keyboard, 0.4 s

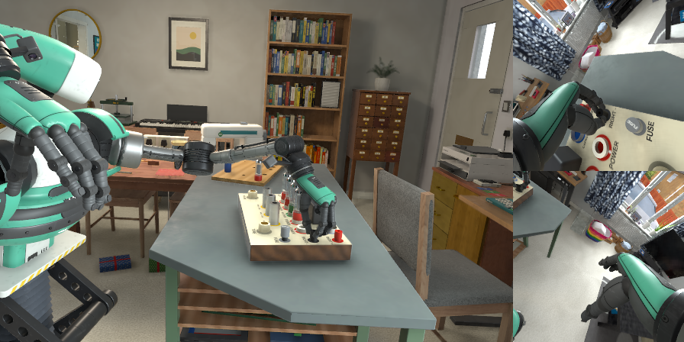R -236 147 442, 1 100 0, 99 -1 -15, 96, tips 15 -12 123, 21 106 124, 4 106 125, -13 107 122, -28 104 102. L 159 359 867, -1 100 0, -76 -1 66, 10, tips 15 -34 124, 24 -58 125, 6 -60 124, -10 -42 56, -22 -41 51. Base. Camera 433, 1 24 97, 100 -5 0

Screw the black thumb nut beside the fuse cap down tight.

L> d1 e28 x10 thumb 0 6 3 index 0 -2 1 middle 0 -1 1
